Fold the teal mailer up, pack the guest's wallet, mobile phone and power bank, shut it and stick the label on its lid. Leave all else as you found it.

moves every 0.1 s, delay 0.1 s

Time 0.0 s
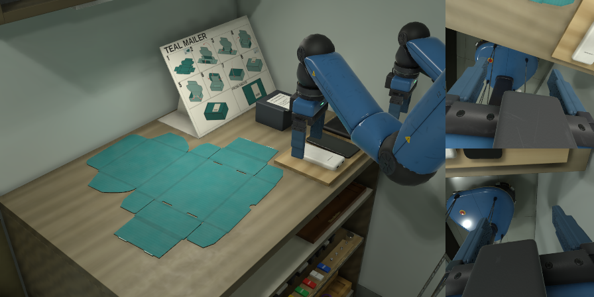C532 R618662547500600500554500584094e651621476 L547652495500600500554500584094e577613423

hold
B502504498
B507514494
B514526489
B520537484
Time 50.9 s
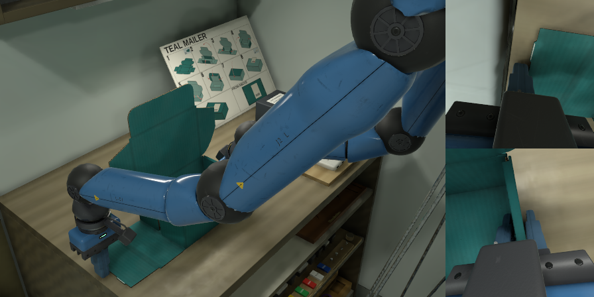C532 R496691514471585544566485573021e587624464 L433694436498600498566503575000e500612399

L503504504
L504504506
L505503507
L505499507502500498500
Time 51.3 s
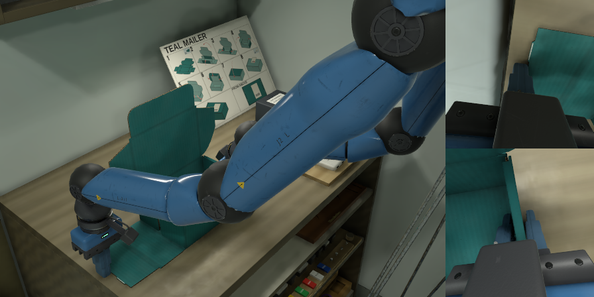C532 R496691514471585544566485573021e587624464 L433694437498600498566503575000e500612399

L505494506505500496500
L505490507509501492500
L506488508512501489500
L507486509513500488500
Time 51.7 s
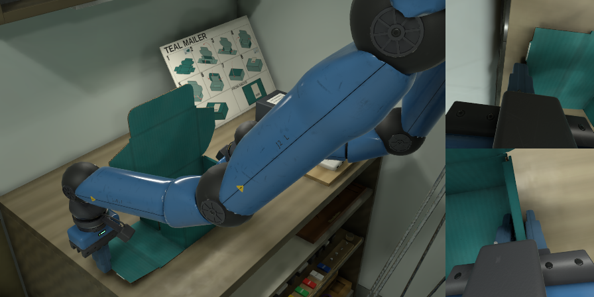C532 R496691514471585544566485573021e588624464 L434691438505600506565492575000e500612398

L509484511514500487500
L512486514515501486500
L515489518515501486500
L518495521515500487500
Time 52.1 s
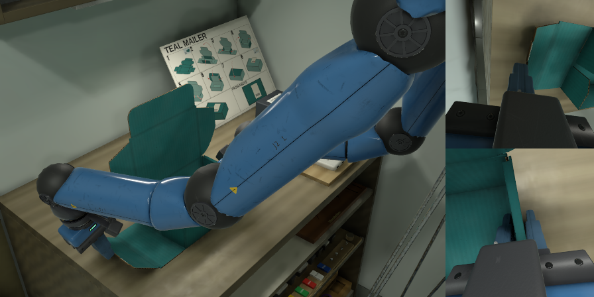C532 R497691514471585544566485573021e587624464 L437683441522594526562466571000e495611395

L519502522514500487500
L516510519510500490500
L507511513505500496500
L505517507498500502500
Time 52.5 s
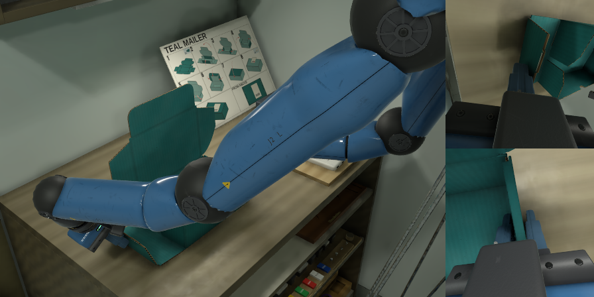C532 R497691514471585544566485573021e587624464 L443684448535584541555446563000e492608395

L502520503492500506500
L501520501488500509500
L500518501486500511500
L500513501486500512500
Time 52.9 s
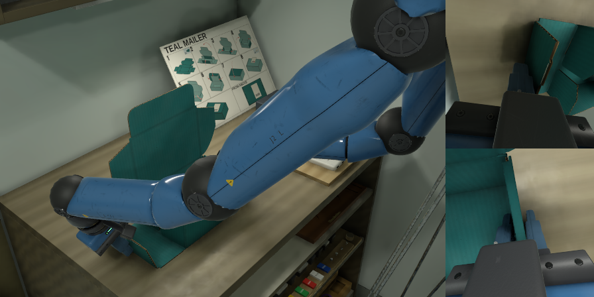C532 R497691514471585544566485573021e587624464 L444691449527592530560460569000e494609398

L498507501486501513500
L500504501486500512500
L500503502487500512500
L501503503490500509500
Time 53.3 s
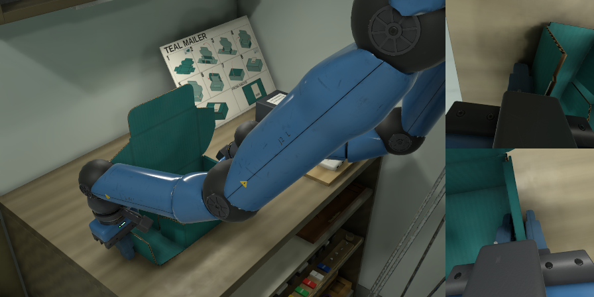C532 R497691514471585544566485573021e587624464 L445694449509599510565486575000e502613401

L501503504493500506500
L502503505494500505500
L502502505495500504500
L502499505
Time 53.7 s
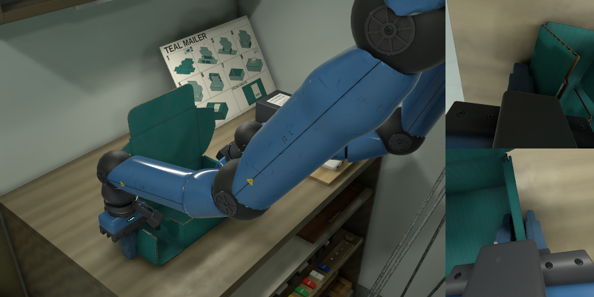C532 R497691514471585544566485573021e587624464 L445694450499600499566501575000e506614403

L502494505
L503488506503500497500
L504484507507500494500
L507482510512500492500
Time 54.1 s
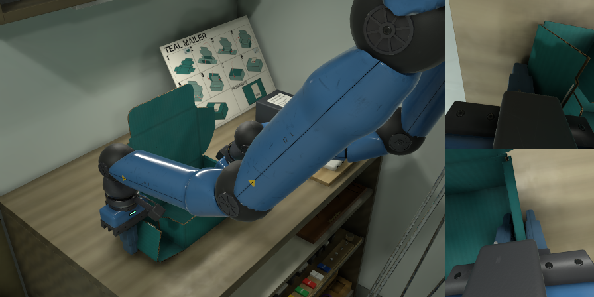C532 R497691514471585544566485573021e587624464 L446690451501600501566499575000e507614403

L509480513516500491500
L511482516518499492500
L512486517518498493517
L510491515518498494500
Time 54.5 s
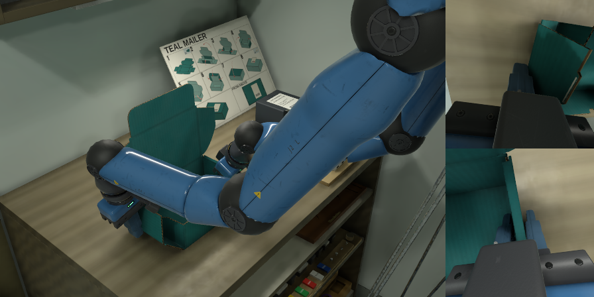C532 R497691514471585544566485573021e587624464 L450682456512596524563474573000e508617398

L507496512518497495536
L503498509516496497500
L501498506513496499534
L498495502509497501500
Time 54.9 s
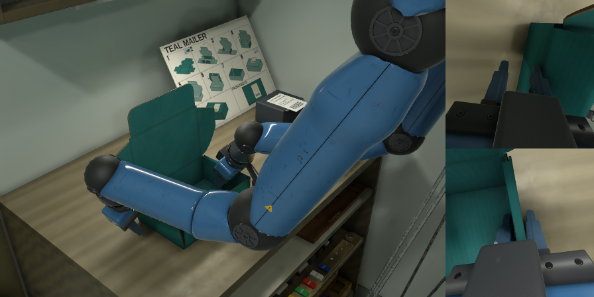C532 R497691514471585544566485573021e587624464 L453680460515587547558453567042e512620393

L496492500505498502514
L496489500503498502500
L497490500502498502500
L498495500501498501500
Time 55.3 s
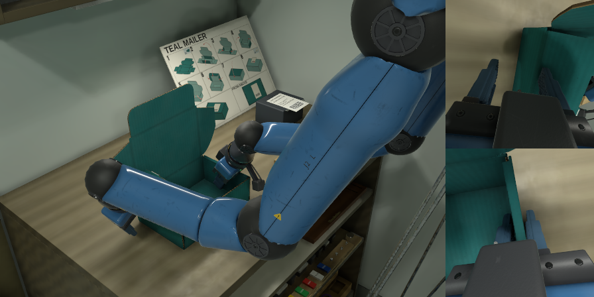C532 R497691514471585544566485573021e587624464 L452676460511583554557450565063e515622390

hold
hold
hold
L505501510501500501500
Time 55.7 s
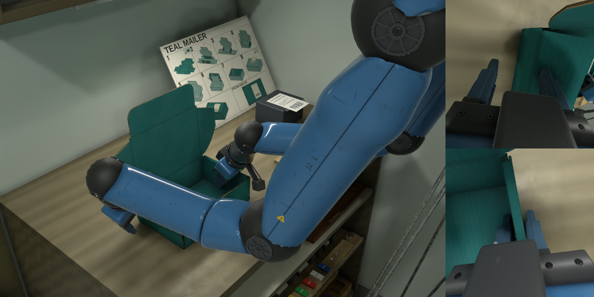C532 R497691514471585544566485573021e587624464 L452675460509583555557450566063e516622389

L512500519
L515502522500500502500
L514504520500499503494
L513507517499498505500
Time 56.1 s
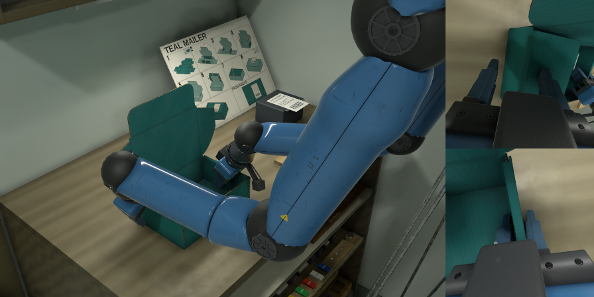C532 R497691514471585544566485573021e587624464 L457675467507583556558451565063e518623390

L510509515496498508488
L505511511493498511500
L501512507492498513493
L498512503491499513500
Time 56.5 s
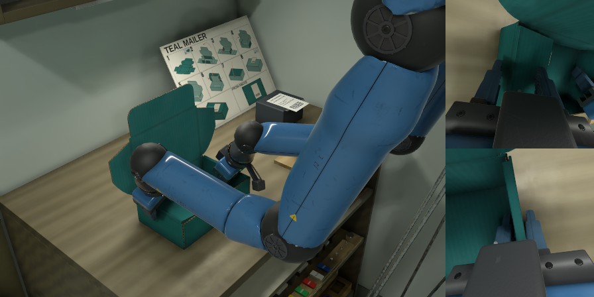C532 R497691514471585544566484573021e587624464 L461678472493587549562465570046e524624391

L497514502491499513495
L496515501491499514500
L495515501491500513497
L493512499491500513500
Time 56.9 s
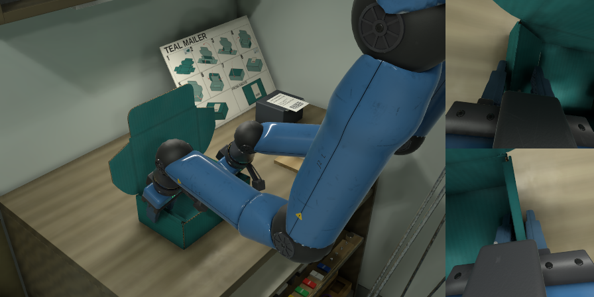C532 R497691514471585544566484573021e587624464 L460683472474589537566489574037e528625391

L492512498492500514500
L490511496492500515500
L489511495492500514500
L492509496495500509500
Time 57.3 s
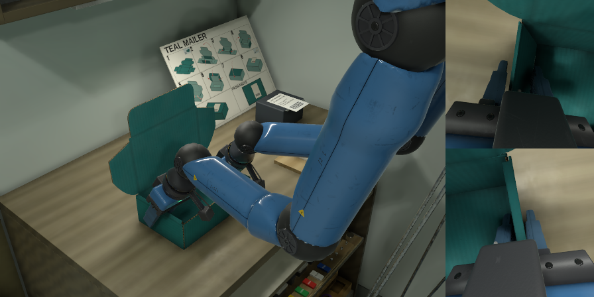C532 R497691514471585544567485573021e587624464 L457686471455585527566512574038e530625392

L495507498
hold
hold
L497503498499500500476
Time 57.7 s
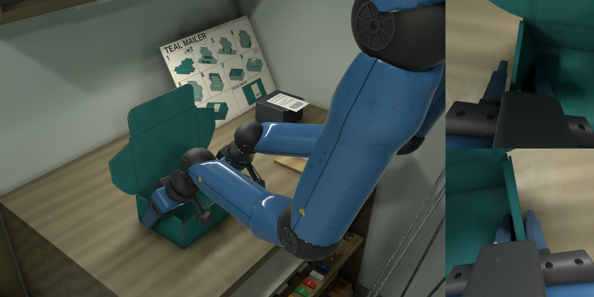C532 R497691514471585544567485573021e587624464 L456688471450583525566517574038e531625393

hold
L497503499
hold
hold
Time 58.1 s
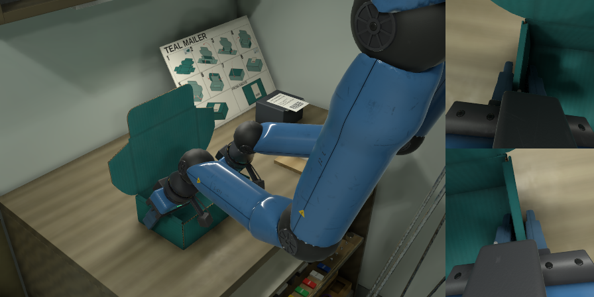C532 R496691514471585544566484573021e587624464 L456688470451583526566516574021e531625392

L499503501498499501500
hold
L499503501498499501493
hold
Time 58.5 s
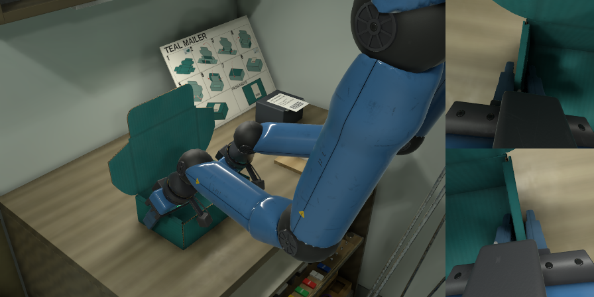C532 R496691514471585544566484573021e587624464 L455688470451583526566515574020e531625392

hold
hold
hold
hold
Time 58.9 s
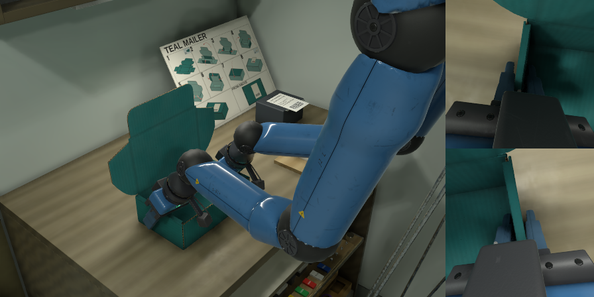C532 R496691514471585544566484573021e587624464 L455688470451583526566515574019e531625392

hold
hold
L500506502
L500510502498500501507
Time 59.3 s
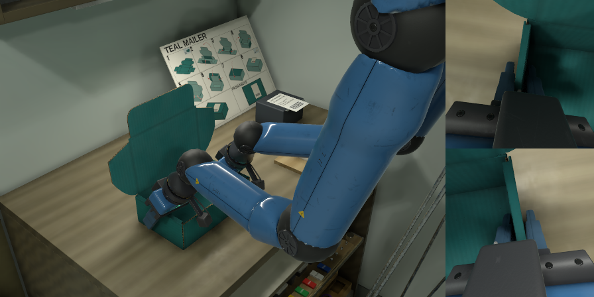C532 R496691514471585544567484573021e587624464 L455688470451583526566515574019e531625392

L500512501
L500515501498499501510
L500517501
L498514502497499502495
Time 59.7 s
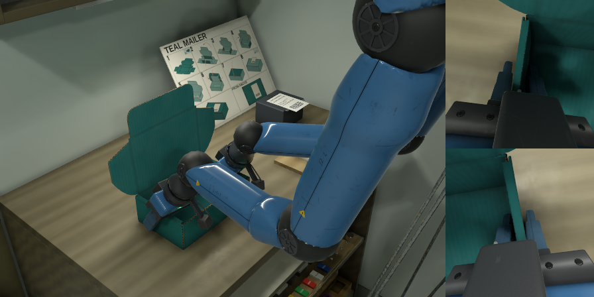C532 R496691514471585544567484573021e587624464 L456690470452584526566516574029e530625392

L498512502
L498514501500499501500
L498516501
L498518502
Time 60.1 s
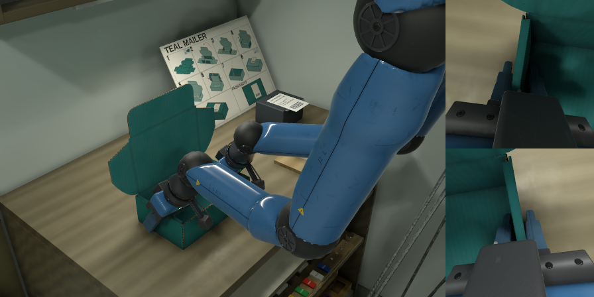C532 R496691514471585545567484573021e586624465 L456690470451584524565516574024e530625394

hold
hold
L499520501499500501509
L499521501
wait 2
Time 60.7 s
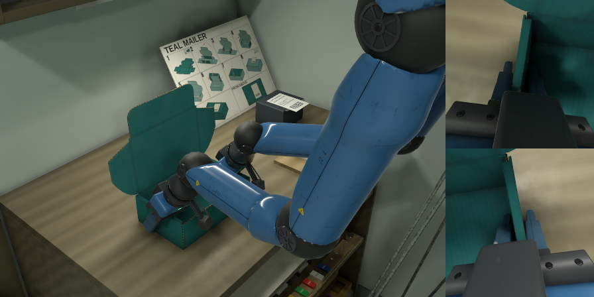C532 R496691514471585545567484573021e586624465 L456690470452584525566516574023e530625394

hold
L498519502
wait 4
L498512502501499503510
L498506501501499503505
